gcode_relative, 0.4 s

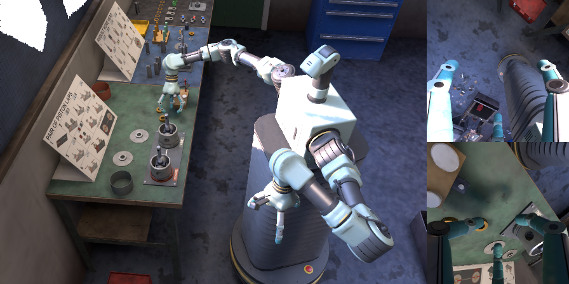R 484 -515 67, 13 39 -91, 16 90 40, 63, tips 0 -35 139, 36 21 143, -36 21 143. L 304 366 385, 0 0 -100, 72 -70 0, 142, tips 0 82 147, 71 -41 147, -71 -41 147. Base. Camera 661 926 1390, -18 -65 -73, -97 25 2

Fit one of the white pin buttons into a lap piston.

T1 G91 G1 X-21.8 Y-81.6 Z1.9 A-16.4 B5.5 C15.3 S49.2
T1 M100 (thumb) 0.0 2.9 -0.7
T1 M100 (index) -4.7 -3.3 -3.6
T1 M100 (middle) 5.5 -2.7 -3.5
T2 G91 G1 X0.2 Y0.4 Z-0.2
